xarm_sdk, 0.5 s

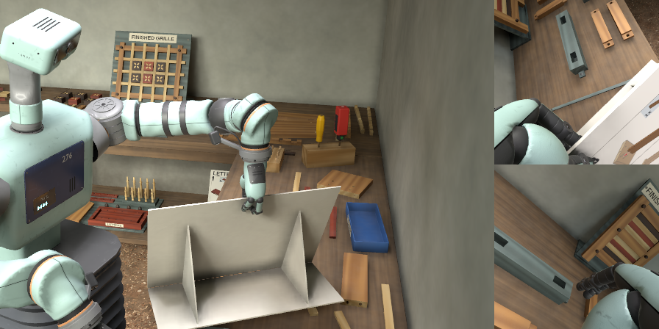R 501 -335 221, 0 0 -100, 100 0 0, 81, tips 13 -10 103, 18 89 104, 3 90 105. L 512 110 320, -34 37 -86, -59 64 50, 0, tips 12 -33 104, 17 -41 105, 1 -43 104. Base. Camera 929 -861 893, -36 84 -41, 92 40 2
right.set_servo_cartesian([500.7, -334.9, 221.1, 179.9, 0.0, 89.9])
right.set_gripper_position(850)
right.move_thumb(12.7, -10.4, 103.3)
right.move_index(17.8, 89.0, 104.3)
right.move_middle(3.4, 89.7, 105.3)
left.set_servo_cartesian([511.7, 110.4, 319.7, 149.8, -0.2, -137.3])
left.set_gripper_position(0)
left.move_thumb(11.7, -32.7, 103.9)
left.move_index(17.5, -41.4, 105.2)
left.move_middle(1.5, -43.0, 104.3)
base.move(0.0, 0.0, 0.0)

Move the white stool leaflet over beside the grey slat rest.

right.set_servo_cartesian([500.4, -335.2, 221.2, 179.9, -0.1, 89.9])
right.move_thumb(12.6, -10.3, 103.3)
right.move_middle(3.4, 89.6, 105.3)
left.set_servo_cartesian([518.0, 51.4, 314.8, 149.9, -0.1, -151.7])
left.set_gripper_position(4)
left.move_thumb(17.5, -67.7, 81.9)
left.move_index(14.5, -13.5, 87.3)
left.move_middle(3.8, -33.0, 99.3)
base.move(0.0, -0.2, 0.0)
